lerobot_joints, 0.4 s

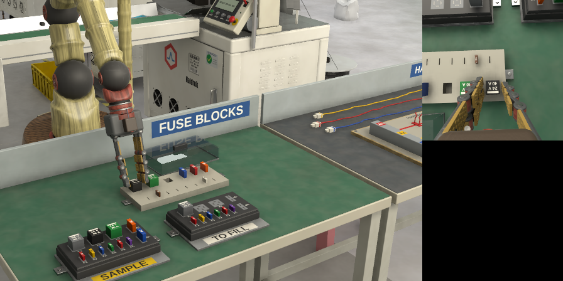R joints -6 -24 58 96 5 31 -11, 535 70 52, 33 8 -94, 24 -97 0, 37. Torso joints 47. Base. Camera 2072 -308 848, -85 33 -40, 35 93 2
{"j1.pos": -6.5, "j2.pos": -24.1, "j3.pos": 57.9, "j4.pos": 95.6, "j5.pos": 4.9, "j6.pos": 30.7, "j7.pos": -11.0, "grip.pos": 28, "t1.pos": 47.3, "forward.pos": 0.0, "left.pos": 0.0, "turn_left.pos": 0.0}

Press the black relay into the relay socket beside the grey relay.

{"j1.pos": -6.5, "j2.pos": -23.9, "j3.pos": 58.2, "j4.pos": 95.7, "j5.pos": 4.8, "j6.pos": 30.1, "j7.pos": -10.9, "grip.pos": 28, "t1.pos": 47.3, "forward.pos": -0.1, "left.pos": 0.0, "turn_left.pos": 0.0}
